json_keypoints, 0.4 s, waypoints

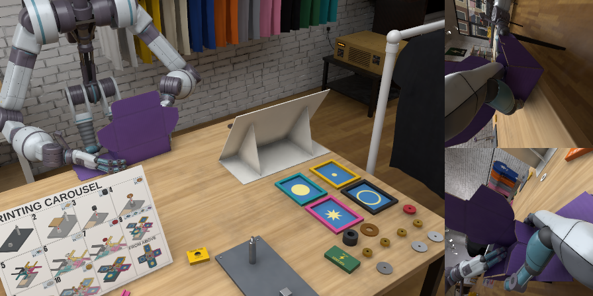R 628 -106 43, -4 100 0, 98 4 -20, 119, tips 21 -21 144, 30 144 143, 7 148 142. L 659 102 31, 67 4 -74, -2 100 4, 3, tips 21 -48 152, 30 -72 153, 6 -72 154. Base. Camera 2092 -444 907, -74 43 -52, 52 85 -4
{"right": {"points": [632.8, -225.7, 44.0, 559.5, -108.7, 57.4, 695.5, -102.8, 29.5], "thumb": [21.2, -21.4, 144.2], "index": [29.9, 143.6, 142.7], "middle": [7.3, 148.2, 142.0]}, "left": {"points": [579.2, 97.7, 120.0, 659.1, 114.2, 31.3, 659.6, 90.7, 30.4], "thumb": [20.9, -48.3, 152.3], "index": [30.4, -72.1, 153.4], "middle": [6.2, -72.3, 154.3]}, "base": [0.0, 0.0, 0.000]}

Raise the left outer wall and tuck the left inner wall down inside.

{"right": {"points": [633.9, -223.9, 30.0, 558.2, -109.4, 50.3, 694.2, -99.2, 23.5], "thumb": [21.2, -19.4, 145.2], "index": [29.6, 139.9, 143.5], "middle": [5.8, 144.4, 143.1]}, "left": {"points": [564.3, 97.2, 93.8, 657.8, 112.5, 19.5, 658.3, 92.6, 18.7], "thumb": [21.8, -72.0, 143.4], "index": [29.6, -58.5, 148.0], "middle": [6.5, -62.8, 150.1]}}
